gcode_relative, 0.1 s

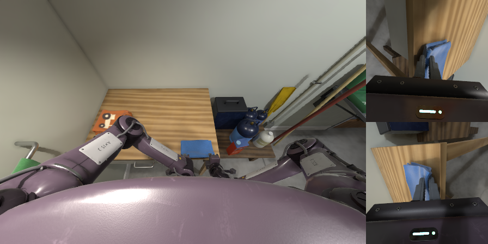R 346 -171 475, 72 0 -70, -70 0 -72, 8. L 344 -12 475, 72 0 -69, 69 0 72, 7. Base. Head 0 58. Camera 124 -2 1236, 53 0 -85, 0 -100 0

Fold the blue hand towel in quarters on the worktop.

T1 G91 G1 X-5.0 Y-0.2 Z-3.8 A0.0 B-0.4 C0.0 S5.0
T2 G91 G1 X-4.8 Y-0.6 Z-4.7 A-0.1 B-0.5 C0.0 S5.3
